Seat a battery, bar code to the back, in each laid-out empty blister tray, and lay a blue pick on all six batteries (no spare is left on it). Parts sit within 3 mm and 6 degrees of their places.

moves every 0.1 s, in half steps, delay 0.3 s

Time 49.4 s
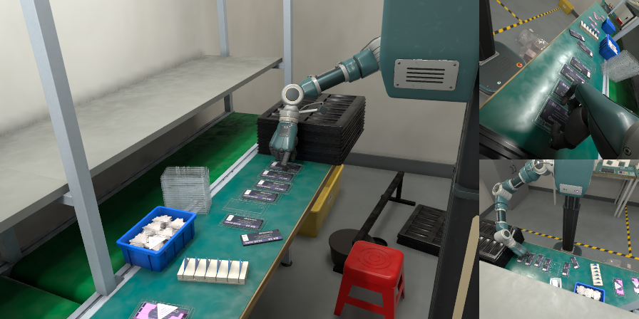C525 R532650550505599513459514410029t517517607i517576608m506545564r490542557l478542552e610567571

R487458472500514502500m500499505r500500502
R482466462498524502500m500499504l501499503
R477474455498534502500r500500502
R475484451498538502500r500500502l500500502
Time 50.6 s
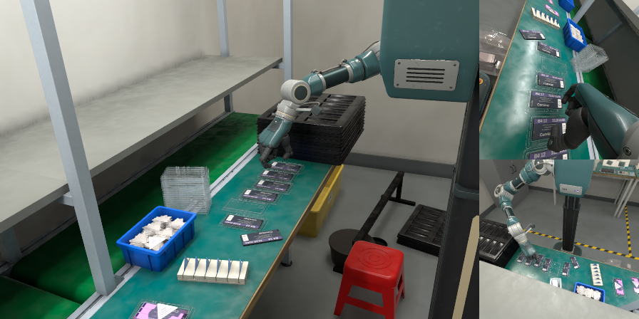C525 R519639528506600507417509445031t516515607i516578608m506543574r490540566l479539560e609572568

R473500449500538504500
R473500449500538504500
R473498449500538504500
R473500449498538504500
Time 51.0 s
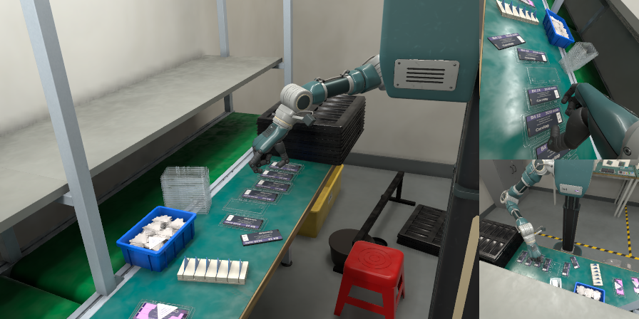C525 R513639518505600505405506468031t516515607i516578608m506543574r490540566l479539560e607582560

R473500449498538504500
R473500449500538504500
R473500449500538504500
R473502449500538504500
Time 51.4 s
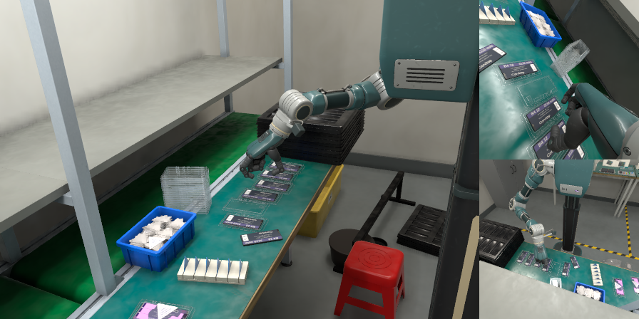C525 R508639508503600502400503495031t516515607i516578608m506543574r490540566l479539560e602593548

R475506451500536504500
R478508457500532504500
R483510466500526504500
R490512477500518502500
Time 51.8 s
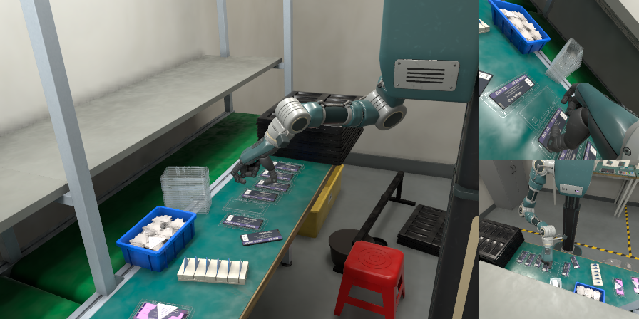C525 R502639498501600501402501521031t516515607i516578608m506543574r490540566l479539560e597603533

R495512487500512500500
R499506494
R500502498
R500502498
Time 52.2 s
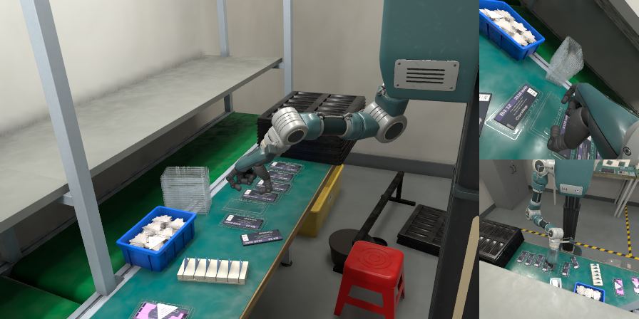C525 R499641493499600500406500535031t516515607i516578608m506543574r490540566l479539560e595606524

hold
hold
hold
Rt500500501i500502501m500500501
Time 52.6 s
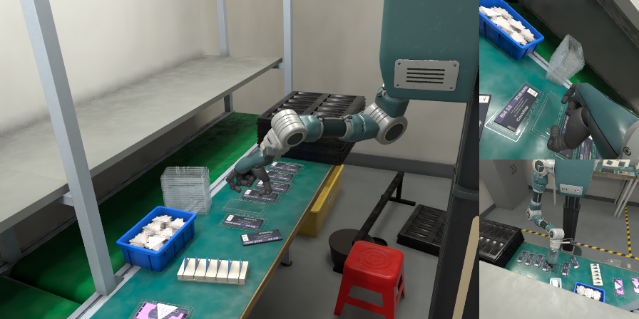C525 R499642493500600500407500536031t516515607i516578608m506543574r490540566l479539560e595606524

Rt501491509i500514505m499504513r500499505l500500501
Rt501476512i501532505m498527535r498509529l501500515
Rt500462505i504541499m498565537r495545547l497521540
Rt498460491i505534494m499577518r496581533l492563538
Rt497473488i504519493m500554499r496573508l489582506
Rt499487491m500524494r503545490l493561483
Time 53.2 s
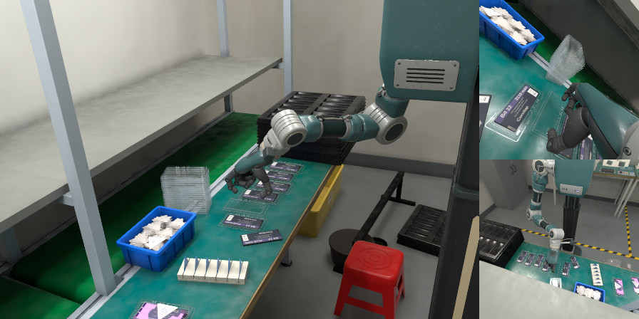C525 R499642493500600500407500536067t517498619i516603614m505558603r490543587l479538570e594606524

Rm500510495r503517492l499526481
Rt500498497m500505497r503507496l501507492
R494506499t500507506i500494505m500494505r501495505l503494506
R482522500502502502500t500512509i500489510m500488510r500489509e488498501
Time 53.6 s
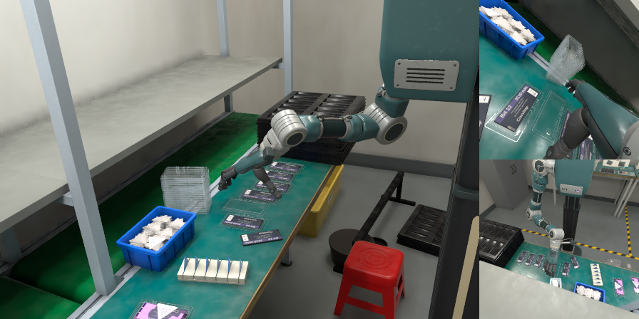C525 R499642493500600500407500536096t515465608i521630607m504627611r486626607l468621588e594606524

R480526500t500511508i500489509m500489509r500489509l501494505
R488520499t500507505i500495504m500495504r500495504l500498502
R498512498t500502502i500498501m500499500r500497502
R502514498t500497497i500497501m500498500
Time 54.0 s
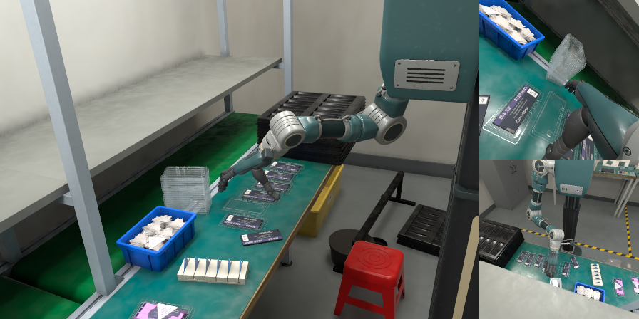C525 R497645493499600501407499537096t515472614i521622614m504621617r488621612l472615594e593606523

R502516498t500494496i500497502m500499501
R500514498t500501500
R500508498i500501500m500499500
R500504498t500509504i500497501m500497500
